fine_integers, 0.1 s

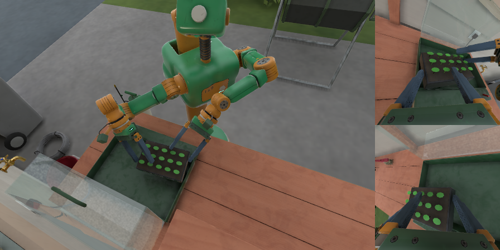R 289 -401 125, 59 7 -80, -62 -60 -51, 80. L 332 -265 118, 20 -82 -53, -70 -50 51, 72. Camera 641 -323 775, -52 17 -84, 45 89 -10
28915,-40090,12465,-24266,11749,-7519,8000,33182,-26459,11826,20818,-7370,6742,7240

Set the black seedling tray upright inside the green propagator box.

27045,-42204,12400,-23751,12739,-7266,8000,31947,-29954,12241,19774,-8408,6053,7000
